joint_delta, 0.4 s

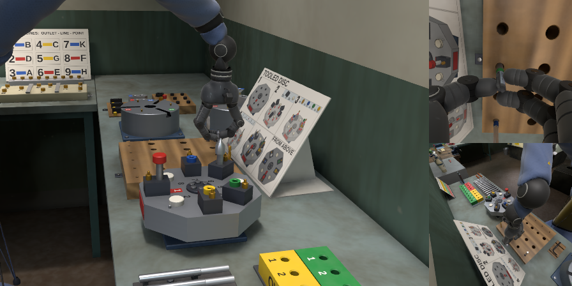R joints -29 134 12 106 -56 31 -25, 685 -549 895, -2 2 -100, -92 39 3, 1, tips 0 -14 158, 15 13 160, -15 6 158. Torso joints 496. Camera -166 -1609 1356, 59 74 -33, 79 -61 3

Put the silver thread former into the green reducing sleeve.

R554507509477432553455499t500506497i500492496m500497500
